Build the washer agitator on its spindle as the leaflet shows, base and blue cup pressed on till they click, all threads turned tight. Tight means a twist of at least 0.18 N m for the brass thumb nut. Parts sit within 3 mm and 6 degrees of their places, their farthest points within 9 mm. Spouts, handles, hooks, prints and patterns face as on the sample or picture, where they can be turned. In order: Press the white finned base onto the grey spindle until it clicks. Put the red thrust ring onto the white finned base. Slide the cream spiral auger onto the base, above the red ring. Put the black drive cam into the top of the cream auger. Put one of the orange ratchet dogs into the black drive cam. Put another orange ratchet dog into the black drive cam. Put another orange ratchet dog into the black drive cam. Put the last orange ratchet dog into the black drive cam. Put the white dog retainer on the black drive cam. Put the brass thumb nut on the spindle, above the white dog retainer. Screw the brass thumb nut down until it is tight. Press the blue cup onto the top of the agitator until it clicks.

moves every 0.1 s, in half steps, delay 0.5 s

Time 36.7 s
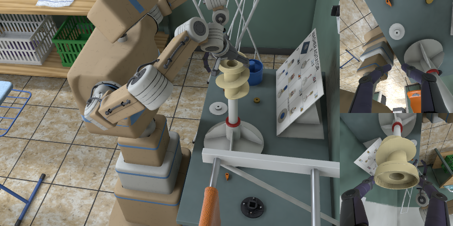C546 R526713510529581551414499550091t500446646i500554647e465666435 L512768566481595474582500443021t500519646i500481647e511697636

R496566498
R496560498
R497552499
R496542498
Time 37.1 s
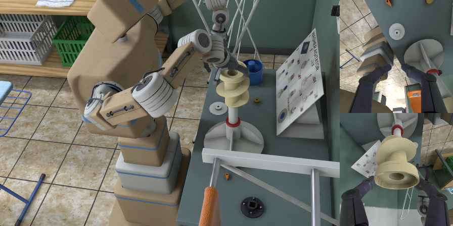C546 R526724510529581551413499550091t500446646i500554647e467670432 L512768566481595474582500443021t500519646i500481647e511697636

R497528499
R497520499
R496514500
R496508498
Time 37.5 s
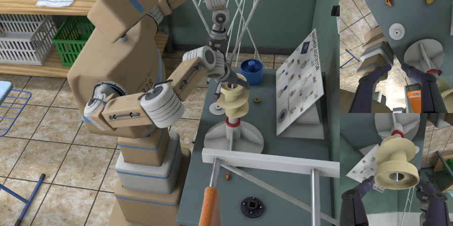C546 R526739510529581551414499550091t500446646i500554647e471678430 L512768566481595474582500443021t500519646i500481647e511697636

R496502498
hold
hold
hold
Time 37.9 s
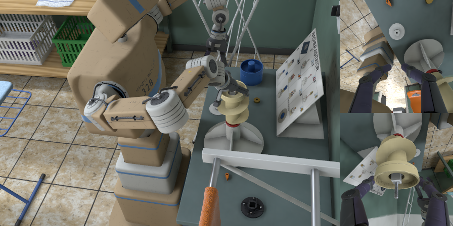C546 R526746510529581551413499550091t500446646i500554647e473682429 L512768566481595474582500443021t500519646i500481647e511697636

Rt500519500i500471498
Rt500499500i500500501
Rt500498500i500502500
Rt500496500i500503500
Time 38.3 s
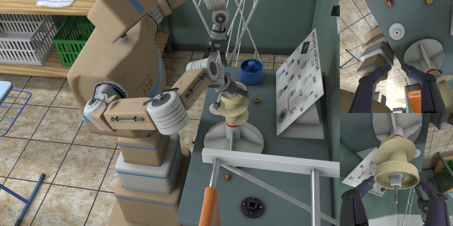C546 R525748510529581551413499550092t500446646i500554647e474683429 L512768566481595474582500443021t500519646i500481647e511697636

Rt500490500i500509500
Rt500490500i500510500
Rt500495500i500505500
R497498499i500500499
Rt500502500
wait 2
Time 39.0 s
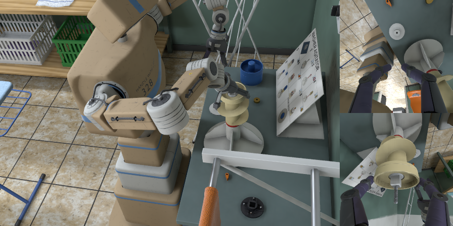C546 R525748510529581551413499550103t500440646i500559647e474683429 L512768566481595474582500443021t500519646i500481647e511697636

R497496499
R493486492
R486468480
R481458460494496501500t500511500i500487500e471470482
R475458438487488505500e465462484
R480490423480480509500t500509500i500488500
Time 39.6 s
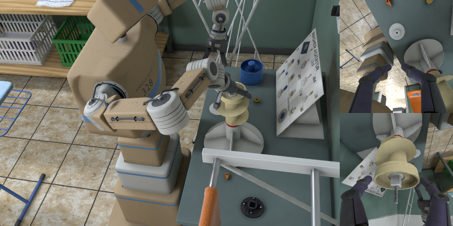C546 R525748510529581551414499550111t500436646i500563646e474683429 L512768566481595474582500443021t500519646i500481647e511697636

R492542419477476511500t500505500i500488500
R504580421473472514500t500504500i500487500 L499498498
R508594423472470512500t500505500i500488500
R512594426468466509500t500508500i500488500
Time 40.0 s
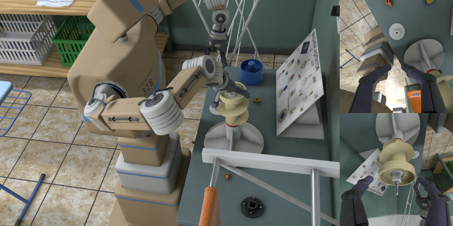C546 R523742504527583549412500548099t500442646i500557647e470680426 L512768566481595474582500443021t500519646i500481647e511697636

R513596427465462507500t500509500i500495500
R516594428460458503500t500509500i500495500
R517594427459456501500t500508500i500497500
R519592426459456497500t500502499i500494499e543546554
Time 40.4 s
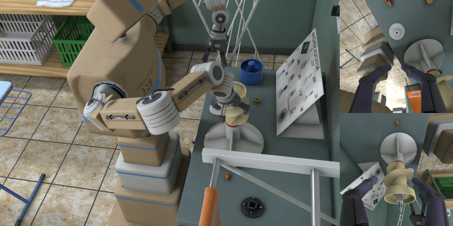C546 R522752487512592538405499532076t500449646i500542646e469678425 L512768566481595474582500443021t500519646i500481647e511697636

R516594425459456494500t500513498i500478495e540570532
R514594422461460493500t500505500i500500501e531580514
R513592420464462491500t500502501i500502501e523578503
R513592423471466489500t500498501i500510502e514574496
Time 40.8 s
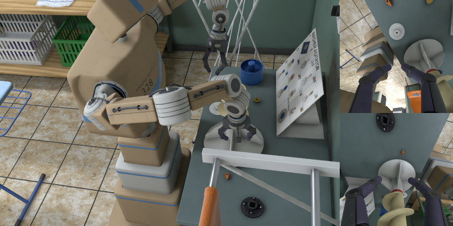C546 R525772472500599516400499505058t500460646i500534647e477683434 L512768566482595474582500443021t500519646i500481647e511696636

R512588426474468487500e505576485
R510582438477472488500e502582483
R508568458481478488500i500502500e498574485
R506544475485484490500e495552491
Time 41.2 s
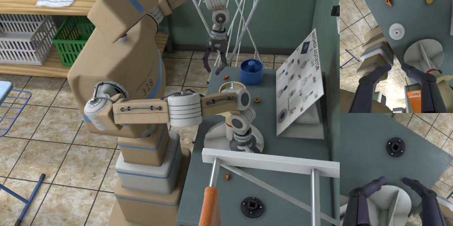C546 R530792455502599489403499475039t500469645i500524646e484694441 L512768566482595474582500443021t500519646i500481647e511697636

R501520490
hold
hold
hold
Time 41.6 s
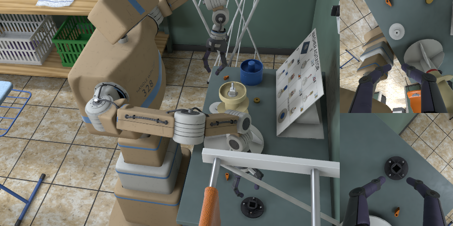C546 R533810441512596474411499455047t500467646i500531647e486710438 L512768566482595474582500443021t500519646i500481647e511697636

hold
R499510498
R500522496502502499500
R502526492e500534504
R502522492e496530500
